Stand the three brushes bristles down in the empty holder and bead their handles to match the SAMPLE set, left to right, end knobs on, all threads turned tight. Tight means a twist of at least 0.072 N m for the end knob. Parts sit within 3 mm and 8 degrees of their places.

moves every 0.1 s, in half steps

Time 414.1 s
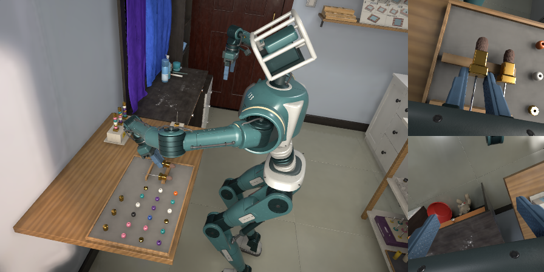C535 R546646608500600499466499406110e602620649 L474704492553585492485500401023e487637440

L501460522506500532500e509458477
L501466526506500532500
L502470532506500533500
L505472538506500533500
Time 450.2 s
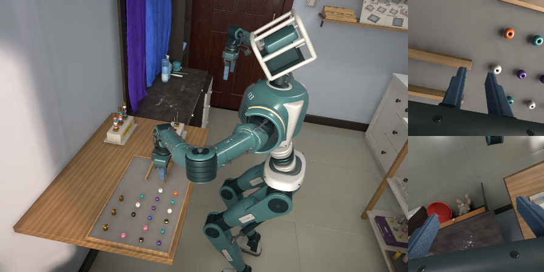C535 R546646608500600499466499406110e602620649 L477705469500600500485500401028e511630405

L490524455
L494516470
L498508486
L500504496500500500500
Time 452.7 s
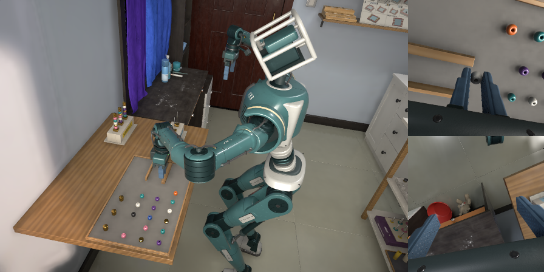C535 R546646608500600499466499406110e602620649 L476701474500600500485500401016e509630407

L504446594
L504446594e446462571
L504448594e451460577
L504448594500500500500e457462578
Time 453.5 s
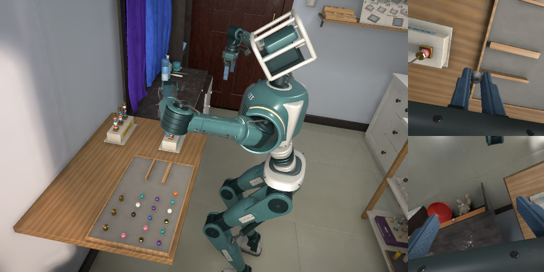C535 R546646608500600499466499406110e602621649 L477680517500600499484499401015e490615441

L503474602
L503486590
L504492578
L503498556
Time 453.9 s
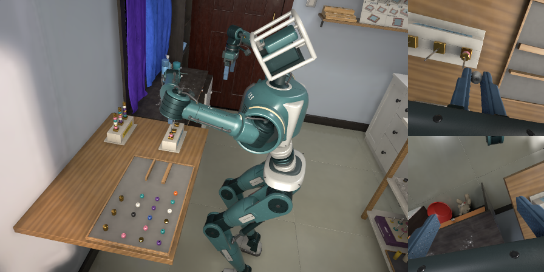C535 R546646608500600499466499406110e602620649 L478676536500600499484499401015e486613460

L501500538
L500500518e502494518
hold
L500500500
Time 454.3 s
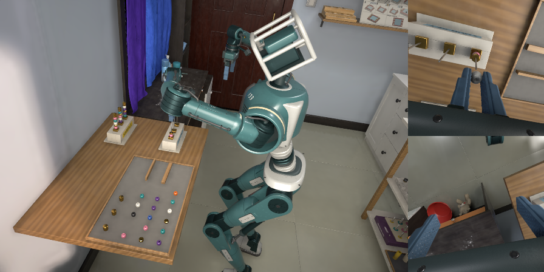C535 R546646608500600499466499406110e602621649 L478676539500600500484500401015e487613465

hold
L500502500
L500512500
L500524498
L500524498
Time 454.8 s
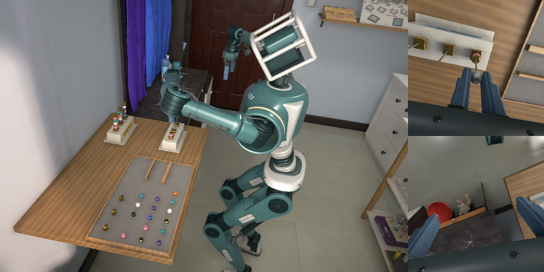C535 R546646608500600499466499406110e602621649 L478679539500600500484500401015e486614465

L498518500
L500522500
L500530500
L500540500
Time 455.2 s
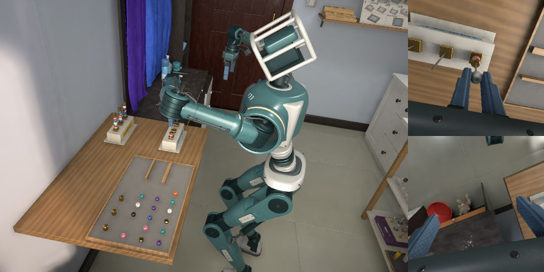C535 R546646608500600499466499406110e602621649 L478684539500600500484500401015e485617466

L500548500
L500542500
L500530500
L500514500
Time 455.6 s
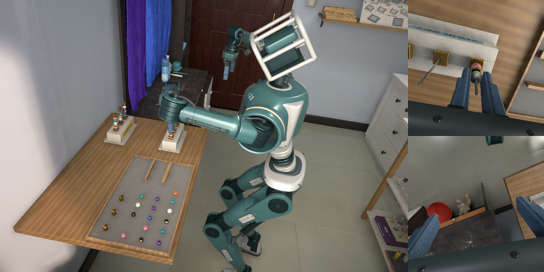C535 R546646608500600499466499406110e602621649 L478693539500600500485500401015e484621466

hold
L500500500
hold
L500500500500500500513
hold
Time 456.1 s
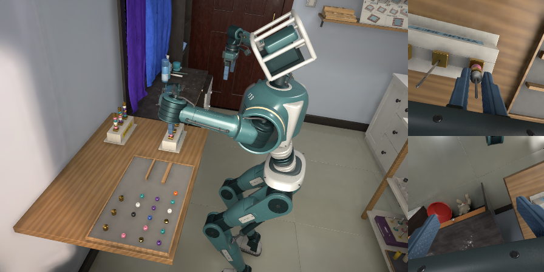C535 R546646608500600499466499406110e602621649 L478694539500600500484500401022e484621466

hold
hold
hold
hold
L514478498e504480498
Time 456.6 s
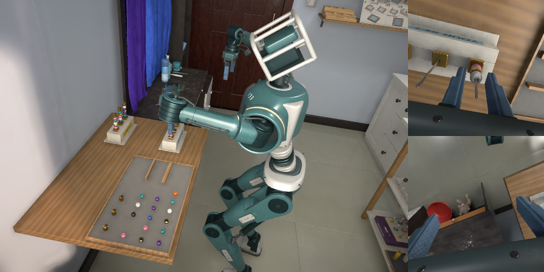C535 R546646608500600499466499406110e602621649 L478693539500600500484500401028e484621466

L529456490
L538446469
L535450443
L516466421
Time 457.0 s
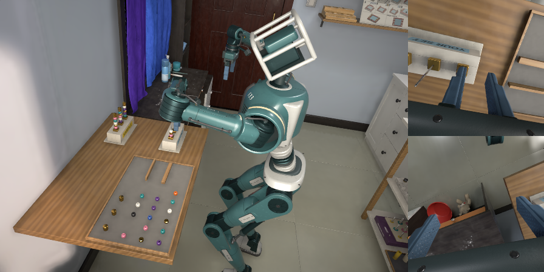C535 R546646608500600499466499406110e602620649 L486682530500600500484500401028e486615459

L496484408e517494407
L480504402e520504405
L470520405
L464530408
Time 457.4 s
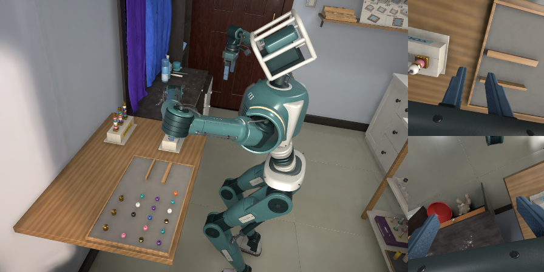C535 R546646608500600499466499406110e602620649 L481684510500600500484500401028e490616438

L464534410
L464534410
L462534410e536524431
L462536410e537522439
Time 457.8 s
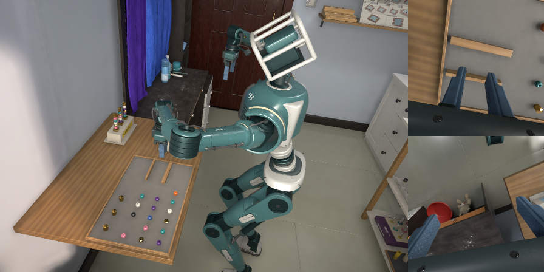C535 R546646608500600499466499406110e602621649 L473692489500600500484500401028e497622422

L463534412e539524441
L462536410e536526451
L463536412500500500500e537524455
L465538414e533524462
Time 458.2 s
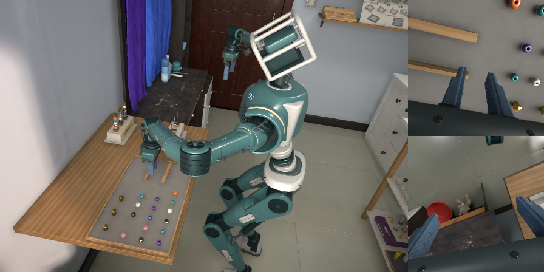C535 R546646608500600499466499406110e602621649 L465700470500600500484500401028e506628411

L467538417e529520470
L471536427e522514479
L474530441
L480524456
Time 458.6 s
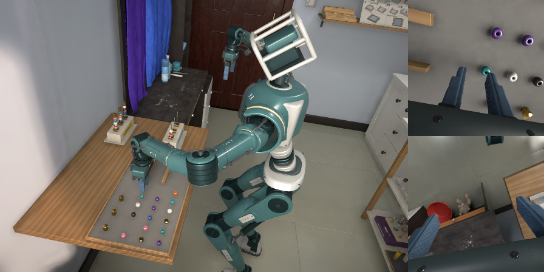C535 R546646608500600499466499406110e602620649 L459707455500600500484500401028e511631405

L488516471
L494508487
hold
hold
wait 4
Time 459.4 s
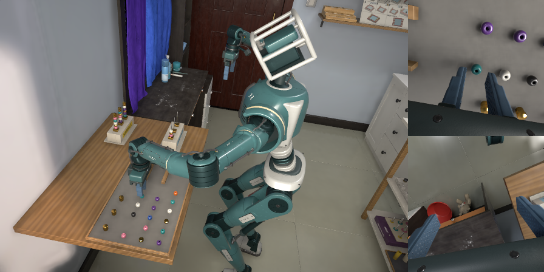C535 R546646608500600499466499406110e602620649 L458709452500600500484500401028e512632405

hold
L500514500
L500528500
L500532500
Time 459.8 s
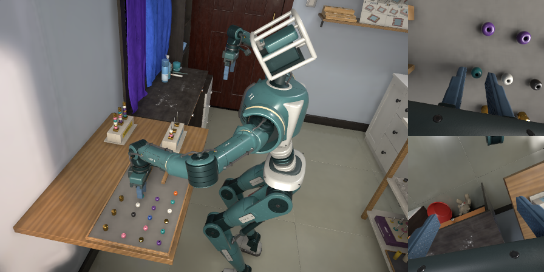C535 R546646608500600499466499406110e602620649 L458712452500600500484500401028e511633405

L500524500
L502514500
hold
hold
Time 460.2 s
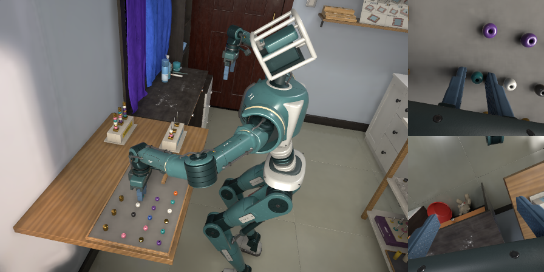C535 R546646608500600499466499406110e602620649 L458715452500600500484500401028e510634406

L500500498500500500484
hold
hold
hold
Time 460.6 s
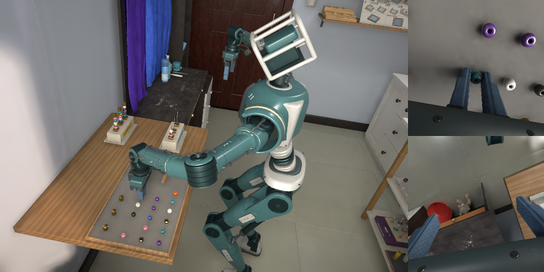C535 R546646608500600499466499406110e602620649 L458715452500600500484500401017e510634406

hold
hold
L501472508
L505446522
L510442551
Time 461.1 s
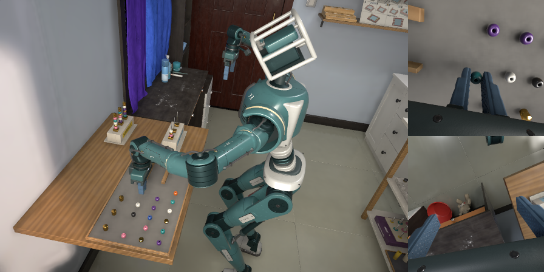C535 R546646608500600499466499406110e602620649 L459708456500600500485500401016e511633405

L518448578e471478528
L522452592e464472537
L524454594e461470545
L524454594
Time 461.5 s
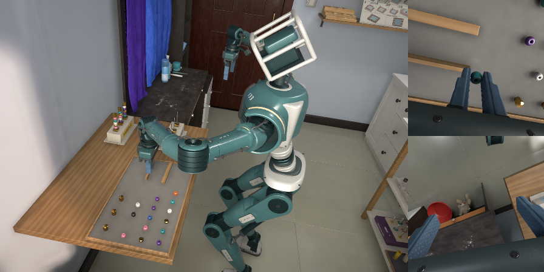C535 R546646608500600499466499406110e602621649 L464697476500600500484499401016e504627413

L522454594
L522454594
L522454594500500500500
L522456594e467464571
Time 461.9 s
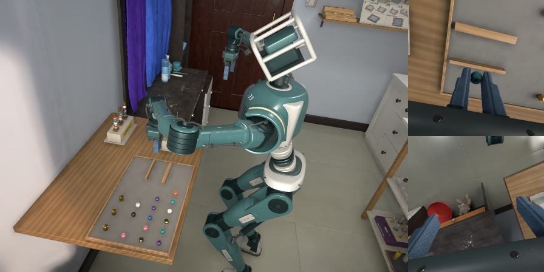C535 R546646608500600499466499406110e602621649 L468687496500600499485499401016e495621425

L522458596
L522460598
L524466598
L523472600
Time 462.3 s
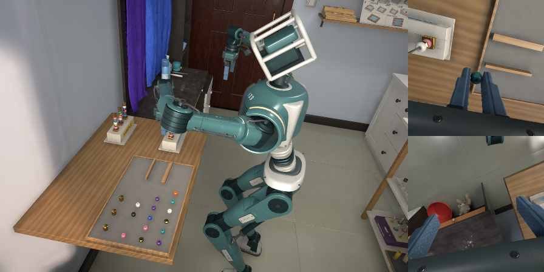C535 R546646608500600499466499406110e602621649 L473679518500600500485500401016e489615443

L522478598e485482591
L521488588e492484582
L517494574
L513498553
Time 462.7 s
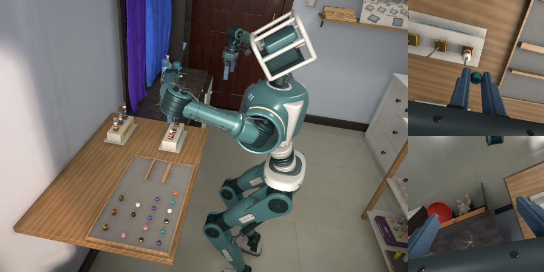C535 R546646608500600499466499406110e602621649 L477676536500600500484500401016e487612461

L508500535
L504502518
hold
hold
hold
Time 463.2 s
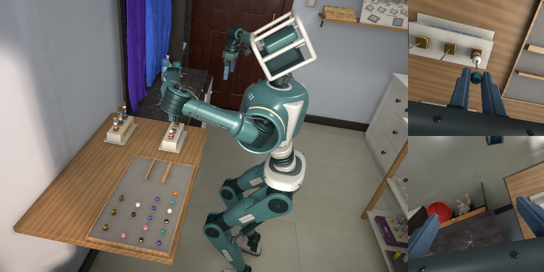C535 R546646608500600499466499406110e602621649 L478676539500600500485500401016e487612465

hold
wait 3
L500514498
L500526498
L500526500
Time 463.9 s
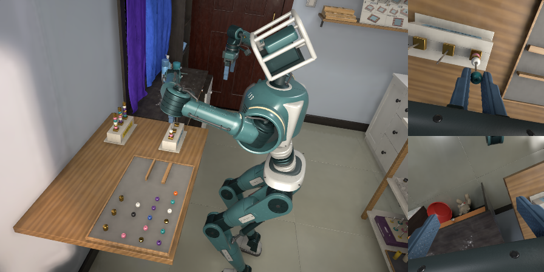C535 R546646608500600499466499406110e602621649 L478679539500600500484500401016e486614465

L500522500
L500530500
L500538500
L500538500
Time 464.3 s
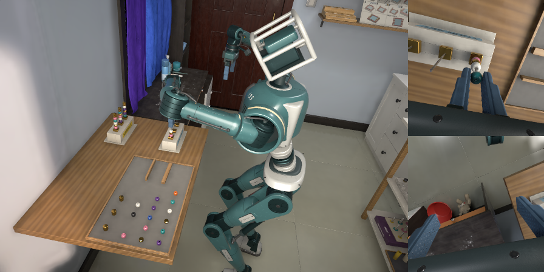C535 R546646608500600499466499406110e602621649 L478686539500600500485500401016e485617466

L500532500e499506504
L500518500e500498504
Le500500502
hold
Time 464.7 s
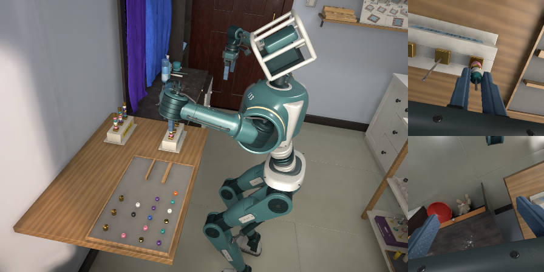C535 R546646608500600499466499406110e602621649 L478690539500600500484500401016e485618466

hold
L500500500500500500512
hold
hold
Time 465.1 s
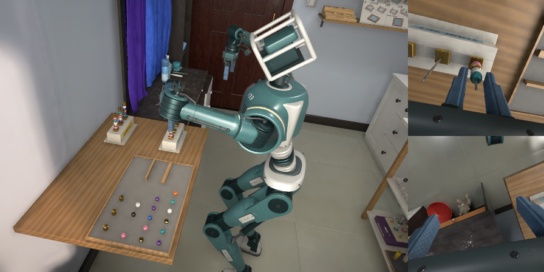C535 R546646608500600499466499406110e602621649 L478690539500600500484500401028e485618466

hold
hold
hold
L516476498
L533454490
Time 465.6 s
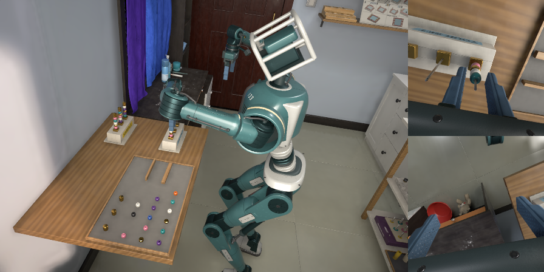C535 R545646608500600499466499406110e602621649 L480687539500600500484500401028e485617466

L539450461
L533462429
L514482405
L497498396e519500397
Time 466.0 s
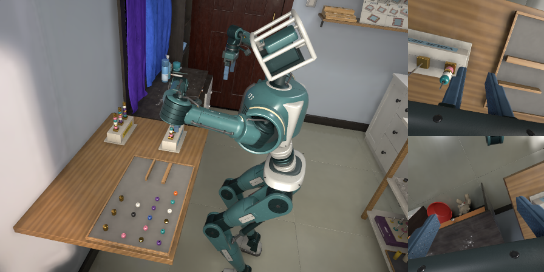C535 R546646608500600499466499406110e602621649 L486680523500600500484500401028e488613451

L486512391e525510396
L485520393e530522400
L483524393e536528403
L481524396e544526404
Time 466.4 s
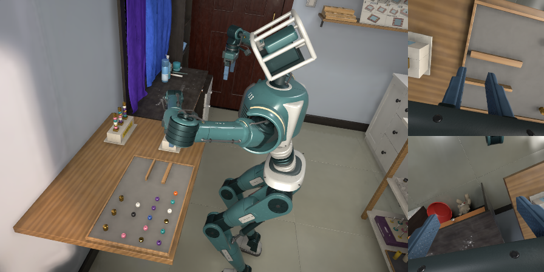C535 R546646608500600499466499406110e602621649 L482685499500600500484500401028e495617429

L483524395
L483524395
L483524395
L481524396
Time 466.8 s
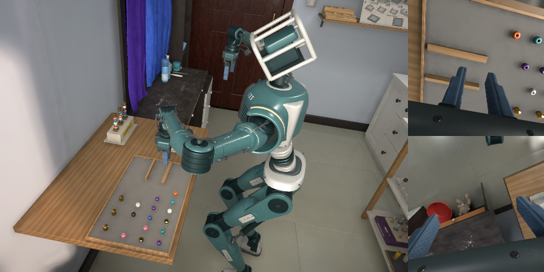C535 R546646608500600499466499406110e602621649 L478690476500600500484500401028e507625410

L481524396
L481524396
L481524396
L481524396500500500500
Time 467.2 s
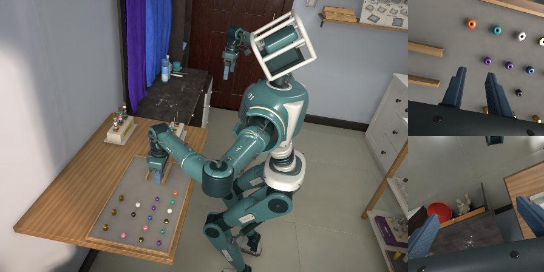C535 R546646608500600499466499406110e602621649 L474695453500600500484500401028e522633398

L481526396
L481528396
L481530400
L484534403
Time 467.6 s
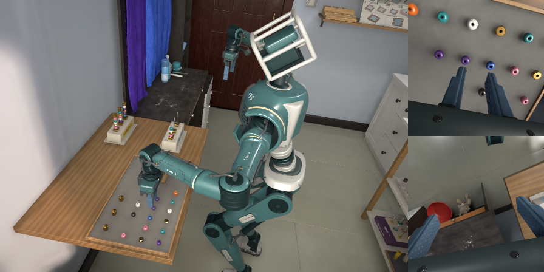C535 R546646608500600499466499406110e602621649 L471702430500600500484500401028e533638392

L485534413e527514493
L487530429e520512496
L490522449e510506497
L494518467e506504499
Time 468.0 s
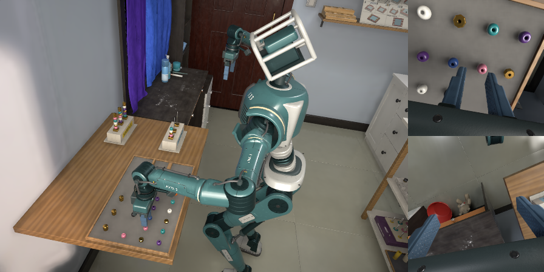C535 R546646608500600499466499406110e602620649 L469708416500600500484500401028e538640391

L498510484
L497502494
hold
hold
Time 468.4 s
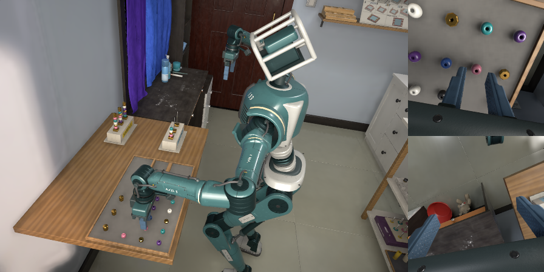C535 R546646608500600499466499406110e602621649 L468709415500600500484500401028e538641391

L500514500
L500528500
L500532498
L500526498
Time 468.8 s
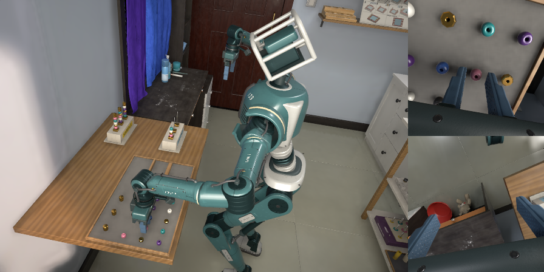C535 R546646608500600499466499406110e602621649 L468714415500600500484500401028e537640391

L502514500
hold
hold
L498500500500500500484
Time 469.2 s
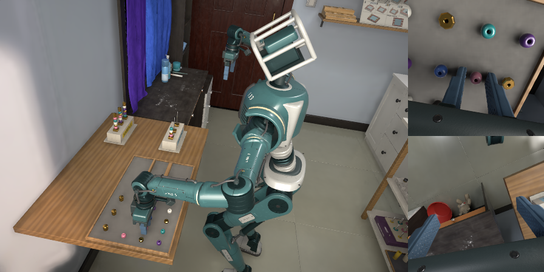C535 R546646608500600499466499406110e602621649 L468715415500600500484500401027e537640391

hold
L500500500
hold
hold
hold
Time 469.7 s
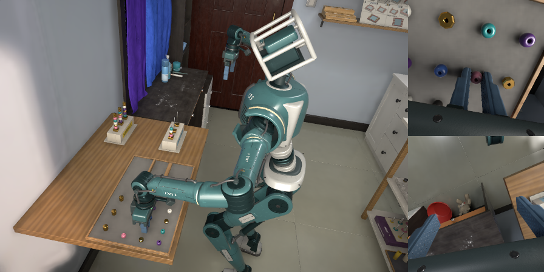C535 R546646608500600499466499406110e602621649 L468715415500600500484500401016e536640391

L501474508
L501450522
L505450554
L508460584
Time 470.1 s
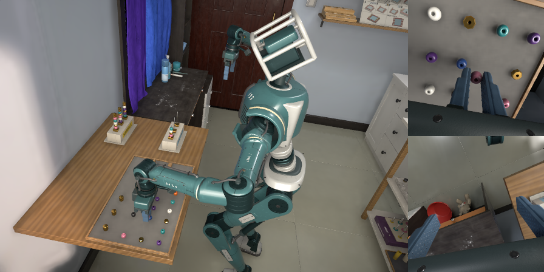C535 R546646608500600499466499406110e602621649 L469706423500600499485499401016e536640391

L508466598
L509468602
L511468601
L511468599
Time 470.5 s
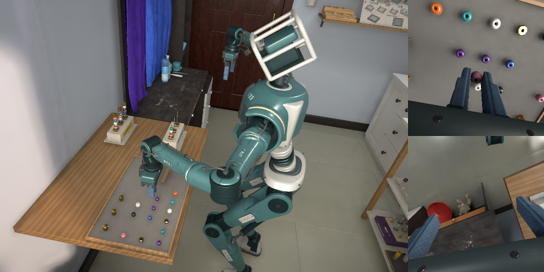C535 R546646608500600499466499406110e602621649 L471699445500600499485499401016e527636395

L509470600
L509468602e439466540
L509468600e437464546
L509468600e440462550
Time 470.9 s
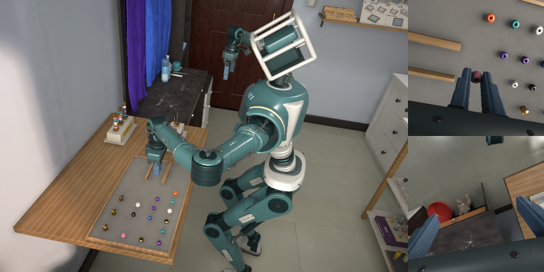C535 R546646608500600499466499406110e602620649 L472692467500600500485500401015e514629403

L509470600
L509468600
L509468600
L509468600e449462579
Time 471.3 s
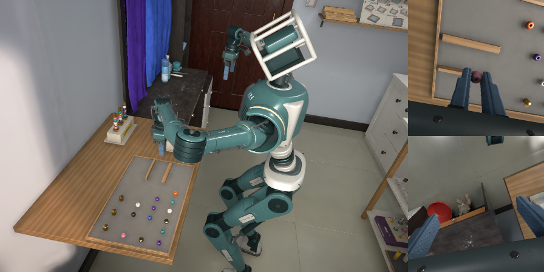C535 R546646608500600499466499406110e602620649 L474685489500600500484500401015e501622417

L509470602
L509470602500500502500
L509474602
L507478602
